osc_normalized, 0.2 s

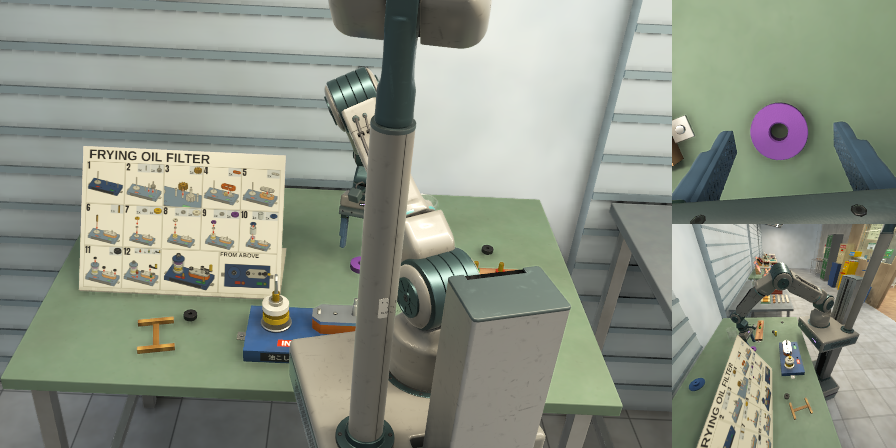R 576 -31 62, -22 12 -97, 52 85 -1, 74. Base. Camera -828 419 1060, 81 -22 -54, -24 -97 4

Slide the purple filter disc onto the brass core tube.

[0.012, -0.023, -0.089, 0.023, 0.040, 0.034, -0.35, 0.000, 0.000, 0.000]
